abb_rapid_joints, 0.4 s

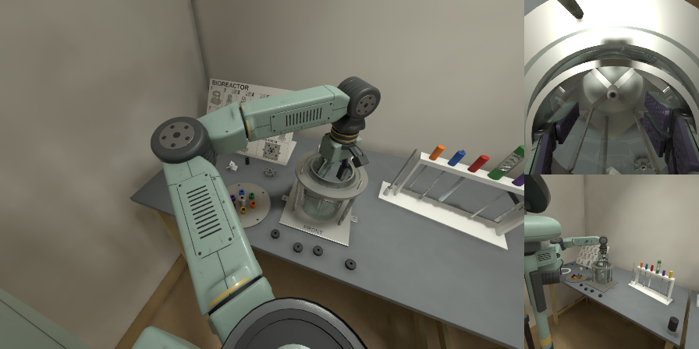R joints -56 103 79 108 74 96 80, 685 -4 931, 0 0 -100, -71 70 0, 76. Torso joints 618. Base. Head 22 45. Camera 232 30 1351, 66 26 -70, 37 -93 0
MoveAbsJ [-55.7,103.4,78.5,108.3,73.7,96.1,80.0], vmax, fine, tool0;
g_MoveTo 76.0;
Set_torso [618.0];
Set_base [0.0,0.0,0.0];
Set_head [21.7,44.6];

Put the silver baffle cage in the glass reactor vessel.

MoveAbsJ [-55.9,101.9,80.5,109.5,75.7,94.5,79.7], vmax, fine, tool0;
g_MoveTo 82.3;
Set_base [-0.1,-0.1,0.0];
